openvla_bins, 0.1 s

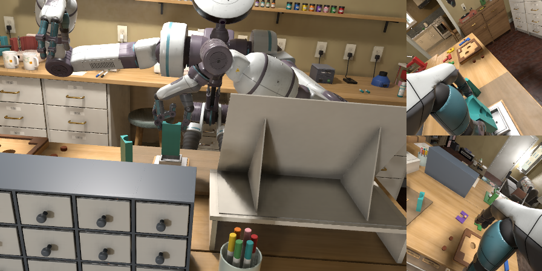R -477 -283 1130, -8 91 40, -3 40 -92, 119, tips 21 -13 152, 30 130 154, 6 130 155. L -97 -30 1043, -7 91 40, 100 7 3, 31, tips 22 -22 153, 22 -91 154, 9 -55 80. Base. Camera 554, 8 -91 -40

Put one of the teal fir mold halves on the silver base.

128 128 128 128 128 128 255 128 128 128 128 128 128 128 128 128 128 130 128 128 128 128 35 128 128 128 128 128 128 128 128 128 128 128 128
